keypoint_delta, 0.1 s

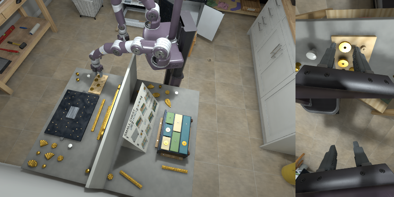R -186 1106 1176, -1 100 0, -91 -1 -41, 43. L -411 1219 924, -5 99 -10, 91 0 -41, 44. Base. Camera 1255, 2 87 49, 100 -3 0

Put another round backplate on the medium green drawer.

R500500500500500500500500500 L500511500499499497499499497 B500500500
